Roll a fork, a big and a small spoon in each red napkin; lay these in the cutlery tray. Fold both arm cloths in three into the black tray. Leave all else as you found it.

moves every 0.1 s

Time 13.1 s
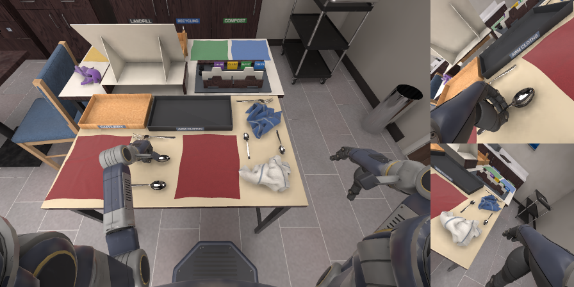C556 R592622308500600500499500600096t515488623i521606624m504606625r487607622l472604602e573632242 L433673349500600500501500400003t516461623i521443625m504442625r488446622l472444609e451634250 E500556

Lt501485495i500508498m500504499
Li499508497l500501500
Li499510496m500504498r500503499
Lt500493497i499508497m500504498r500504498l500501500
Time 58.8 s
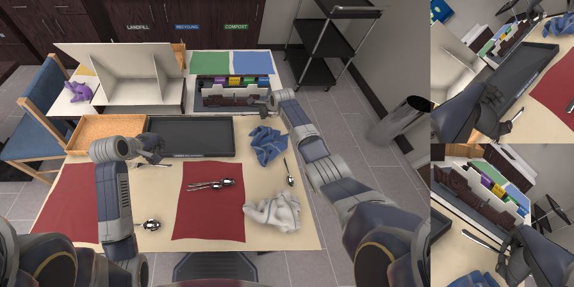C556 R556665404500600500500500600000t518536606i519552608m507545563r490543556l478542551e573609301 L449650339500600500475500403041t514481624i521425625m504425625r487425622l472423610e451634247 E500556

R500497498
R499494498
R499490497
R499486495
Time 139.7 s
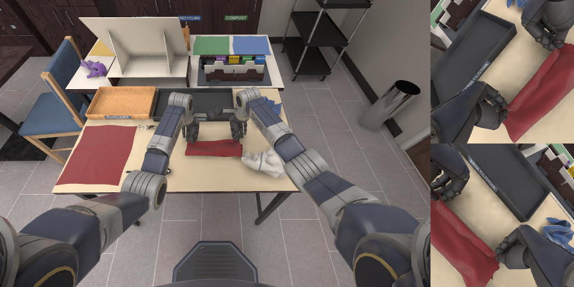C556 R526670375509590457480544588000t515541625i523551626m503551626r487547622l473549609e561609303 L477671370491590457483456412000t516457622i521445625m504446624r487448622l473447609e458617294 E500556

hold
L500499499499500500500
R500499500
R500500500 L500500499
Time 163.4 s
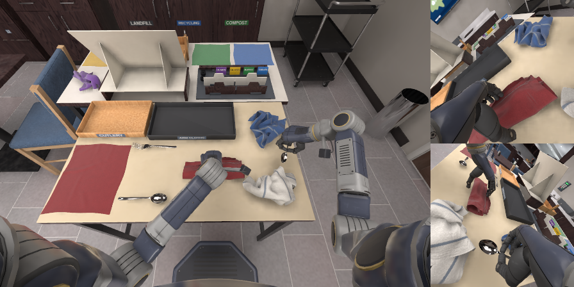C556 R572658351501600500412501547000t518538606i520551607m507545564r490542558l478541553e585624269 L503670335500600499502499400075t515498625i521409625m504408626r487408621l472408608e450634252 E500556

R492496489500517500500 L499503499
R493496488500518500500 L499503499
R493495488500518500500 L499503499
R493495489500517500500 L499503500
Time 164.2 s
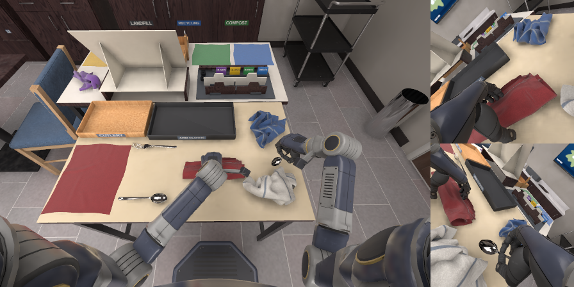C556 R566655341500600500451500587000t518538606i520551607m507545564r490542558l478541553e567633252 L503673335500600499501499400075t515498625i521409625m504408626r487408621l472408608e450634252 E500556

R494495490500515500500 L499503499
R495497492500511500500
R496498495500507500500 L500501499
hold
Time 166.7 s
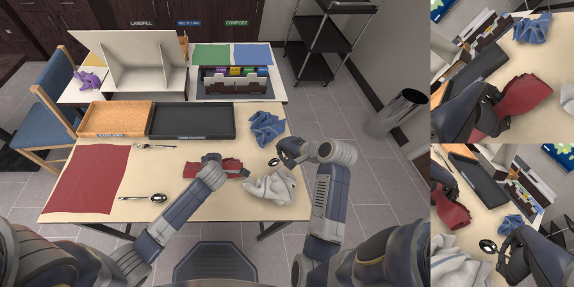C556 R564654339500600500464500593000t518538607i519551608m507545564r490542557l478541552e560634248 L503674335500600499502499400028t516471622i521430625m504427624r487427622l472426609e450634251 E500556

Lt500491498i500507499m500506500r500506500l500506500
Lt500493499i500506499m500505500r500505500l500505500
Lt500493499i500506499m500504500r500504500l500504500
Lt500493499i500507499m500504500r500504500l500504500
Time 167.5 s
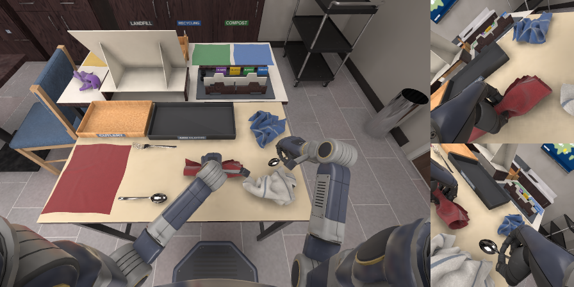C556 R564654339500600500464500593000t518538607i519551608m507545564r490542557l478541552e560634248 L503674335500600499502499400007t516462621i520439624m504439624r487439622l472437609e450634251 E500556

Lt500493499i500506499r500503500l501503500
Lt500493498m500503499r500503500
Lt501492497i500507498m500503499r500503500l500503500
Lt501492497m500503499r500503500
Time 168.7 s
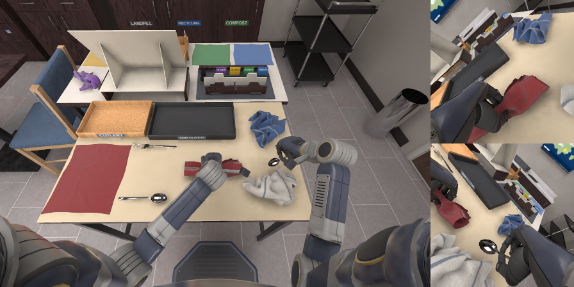C556 R564654339500600500464500593000t518538607i519551608m507545564r490542557l478541552e560634248 L503674335500600500502500400005t516461622i521441625m504442624r487444622l472442610e450634252 E500556

L499499499
L499498499i500508498m500503500r500502500
L499496499501500500500
L500493500t501489496m500503499r500502500l500501500
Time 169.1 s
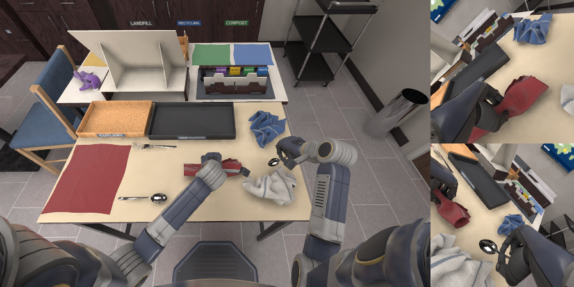C556 R564654339500600500464500593000t518538607i519551608m507545564r490542557l478541552e560634248 L503673335500600500502500400004t516461622i521442625m504443624r487445622l472443610e450634251 E500556

L500491500i499508497m500503499r500502500l500502500
L499490501m500503499
L498489502499500500500
L498487503498500500500
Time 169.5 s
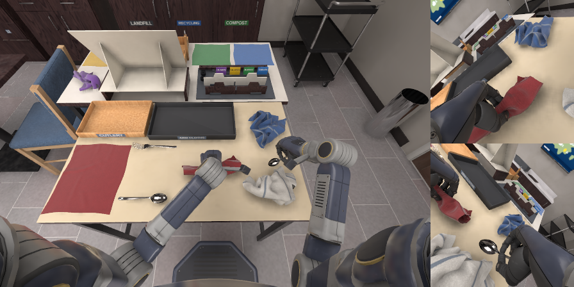C556 R564654339500600500464500593000t518538607i519551608m507545564r490542557l478541552e560634248 L503669336500600500501500400003t516461623i520442625m504444624r487446622l472445610e451634253 E500556

L498487504498500500500
L497487505498500500500i500508497r501501499
L497488505498500499500
L497490504
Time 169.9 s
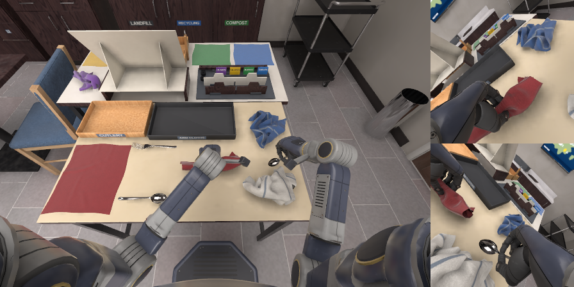C556 R564654339500600500464500593000t518538607i519551608m507545564r490542557l478541552e560634247 L502664338500600497501497400003t516461623i521443625m504444624r488446622l472445610e452633256 E500556

L498492502499500500500t500488496r500501500
L499495501
Lm500503499
Li500509497l501501500
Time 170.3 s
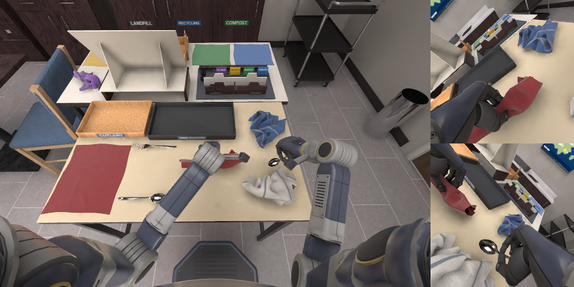C556 R564654339500600500464500593000t518538607i519551608m507545564r490542557l478541552e560634247 L502662339500600495501495400003t516461623i521442625m504444624r488447622l472445610e453633258 E500556

hold
hold
Lt500487495r500502500
hold
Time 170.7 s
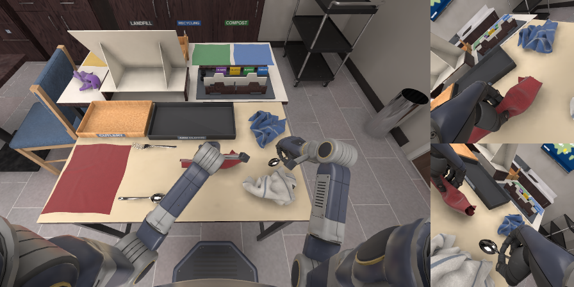C556 R564654339500600500464500593000t518538607i519551608m507545564r490542557l478541552e560634247 L502662339500600495501495400003t516461623i521443625m504445624r488447622l473445610e453633258 E500556

hold
hold
hold
R499500501500501500500 L497497500
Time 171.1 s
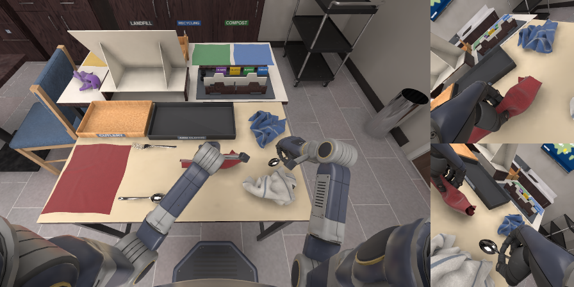C556 R564654339500600500465500594000t518538607i519551608m507545564r490542557l478541552e560634247 L502662339500600495501495400003t516461623i521443625m504445624r487447622l473445610e453633258 E500556

R498502505500503500500 L494495503
R496503510501504499500 L490492507
R494504514501505499500 L486488509
R493505516500506500500 L484487511
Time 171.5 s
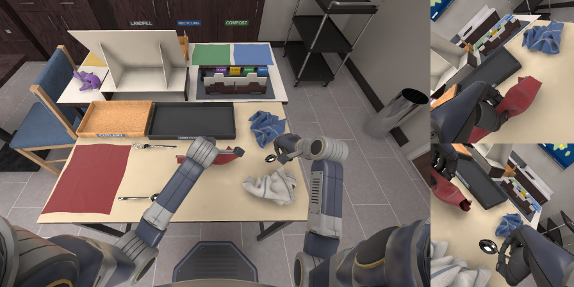C556 R563656344501600500471500596000t518538607i519551608m507545564r490542557l478541552e562634249 L497658343500600495501495400003t516461623i521443625m504445624r487447622l473445610e453633259 E500556

R492506516500507500500 L482487512499500500500
R488505512501506500500 L481489513
R483505506501504500500 L479491514
R479505499500503500500 L478494515
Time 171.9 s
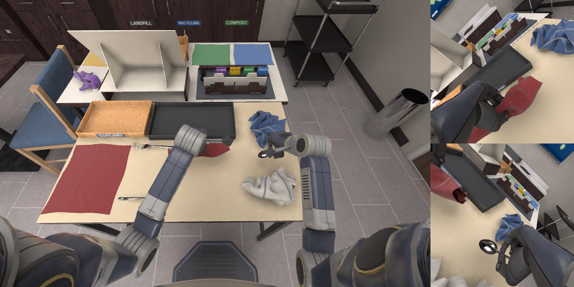C556 R558658348501600500478500598000t518538607i519551608m507545564r490542557l478541552e564633251 L490655348500600494501494400003t516461623i521443625m504445624r487447622l473445610e453632262 E500556

R476505495500502500500 L477495516
R474505493501501500500 L476496517
R474504493501501500500 L477497517
R476504493500501500500 L478497516
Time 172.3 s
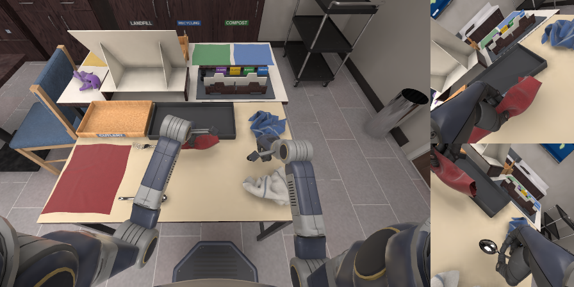C556 R546661346500600500480500598000t518538607i519551608m507545564r490542557l478541552e560634248 L479653357500600494501494400003t516461623i521443625m504445624r487447622l473445610e453631266 E500556

R478504494500501500500 L480497514
R484503495 L484497510501500500500
R490502496 L490498506
R495501497 L496499502
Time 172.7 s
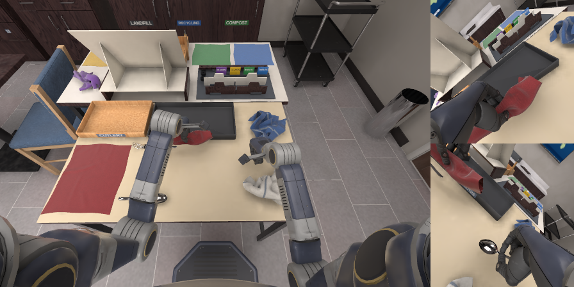C556 R540662344501600500481500598000t518538607i519551608m507545564r490542557l478541552e559634246 L473653361500600495501495400003t516461623i521443625m504445624r487447622l473445610e452631268 E500556

hold
R500499499
L500499499
hold
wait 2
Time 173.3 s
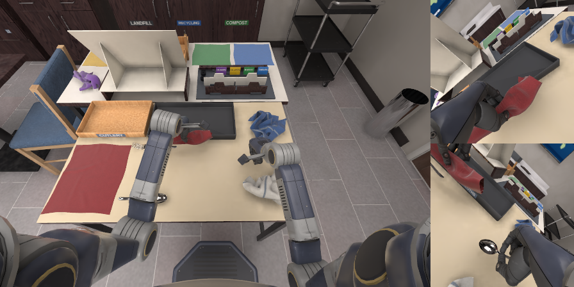C556 R540662344500600500481500598000t518538607i519551608m507545564r490542557l478541552e558634246 L473652361500600495501495400003t516461623i521443625m504445624r487447622l473445610e452631269 E500556

R501500499
hold
hold
R500499499
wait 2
B500501500
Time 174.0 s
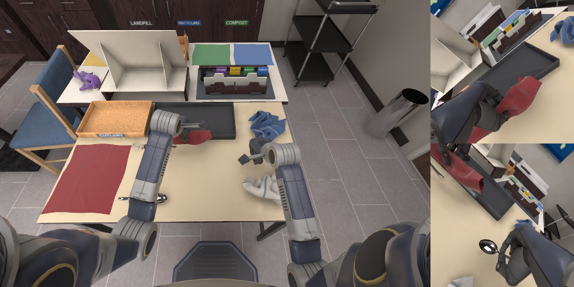C556 R540662344500600500481500598000t518538607i519551608m507545564r490542557l478541552e558634246 L473653361500600495501495400003t516461623i521443625m504445624r487447622l473445610e452631269 E500556

B501503500
B501505500
B501506500
B501507500
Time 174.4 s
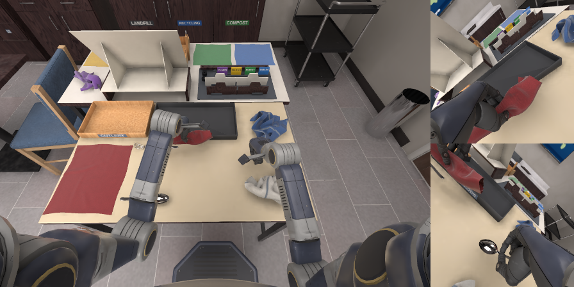C556 R540662344500600500481500598000t518538607i519551608m507545564r490542557l478541552e559634246 L473653361500600495501495400003t516461623i521443625m504445624r487447622l473445610e453631268 E500556

B501508500
B501508500
B502509500
B502510500
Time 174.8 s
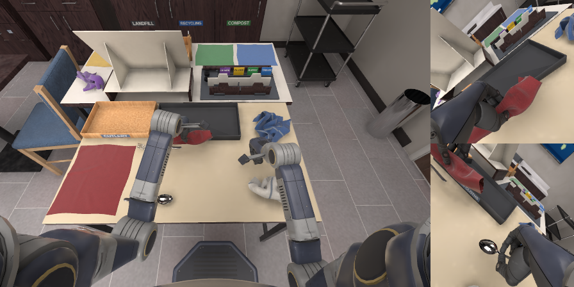C556 R540662345500600500481500598000t518538607i519551608m507545564r490542557l478541552e559634246 L473652361500600495501495400003t516461623i521443625m504445624r487447622l473445610e453631269 E500556

B502510500
B502510500
B502510500
B502510500
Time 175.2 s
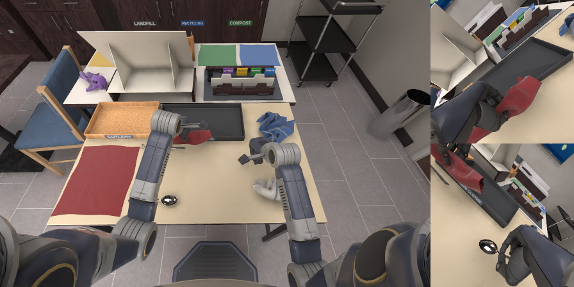C556 R540662344501600500481500598000t518538607i519551608m507545564r490542557l478541552e558634246 L473653361500600495501495400003t516461623i521443625m504445624r487447622l473445610e452631269 E500556

B501509500
B501508500
B501507500
B501506500
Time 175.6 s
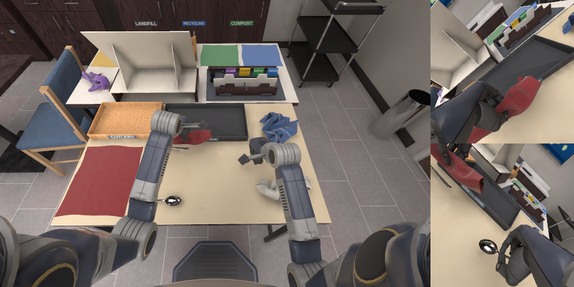C556 R540662344501600500481500598000t518538607i519551608m507545564r490542557l478541552e559634246 L473652361500600495501495400003t516461623i521443625m504445624r487447622l473445610e453631269 E500556

B501505500
B501503500
B501502500
hold
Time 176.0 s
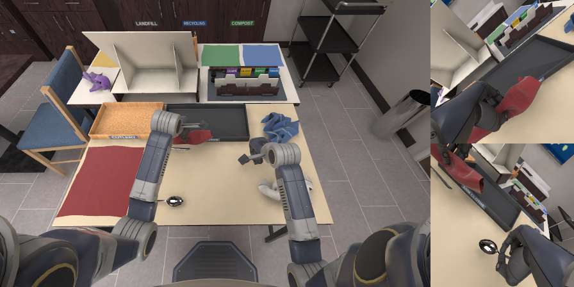C556 R540662344501600500481500598000t518538607i519551608m507545564r490542557l478541552e559634246 L473653361500600495501495400003t516461623i521443625m504445624r487447622l473445610e453631268 E500556

B500501500
B500502500
B500504500
B501506500
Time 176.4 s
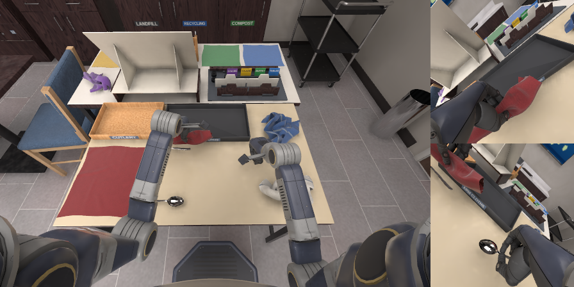C556 R540662344500600500481500598000t518538607i519551608m507545564r490542557l478541552e558634246 L473652361500600495501495400003t516461623i521443625m504445624r487447622l473445610e452631269 E500556

B501507500
B502508500
B502508500
B502509500
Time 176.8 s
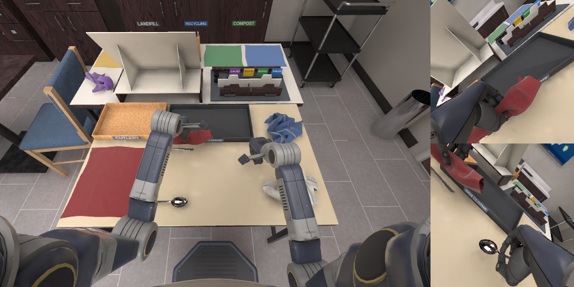C556 R540662344501600500481500598000t518538607i519551608m507545564r490542557l478541552e559634246 L473653361500600495501495400003t516461623i521443625m504445624r487447622l473445610e453631268 E500556

B501510500
B502510500
B502510500
B502510500
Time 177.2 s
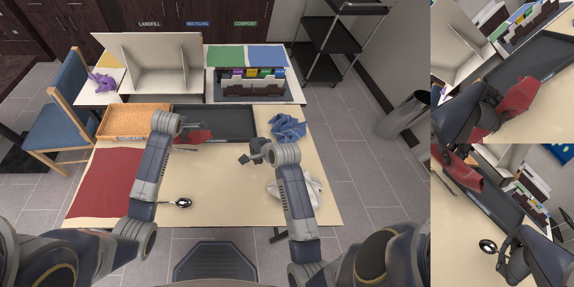C556 R540662345501600500481500598000t518538607i519551608m507545564r490542557l478541552e558634246 L473652361500600495501495400003t516461623i521443625m504445624r487447622l473445610e452631269 E500556

B501510500
B501509500
B501508500
B502507500
